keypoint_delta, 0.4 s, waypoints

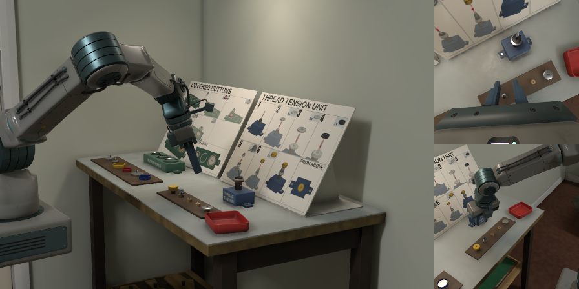R -54 376 1638, 33 94 6, 13 1 -99, 27. Camera 469, 0 19 98, 100 0 0

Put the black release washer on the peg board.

R584471489507499498500499489
